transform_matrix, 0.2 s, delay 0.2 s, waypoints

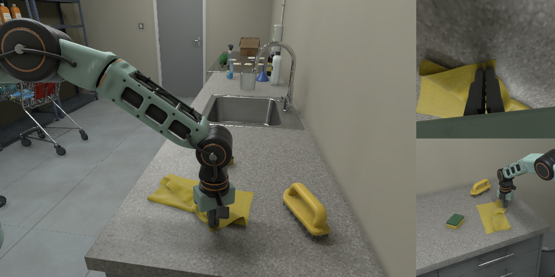R 740 133 -10, 0 0 -100, -85 -53 0, 2. Camera 797 -339 464, -14 89 -43, 99 15 0
matrix: 0.533 -0.846 -0.001 0.740 -0.846 -0.533 -0.002 0.133 0.001 0.001 -1.000 -0.010; gripper: 0.002

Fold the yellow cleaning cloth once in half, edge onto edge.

matrix: 0.728 -0.680 0.085 0.765 -0.679 -0.733 -0.045 0.163 0.093 -0.025 -0.995 0.043; gripper: 0.003
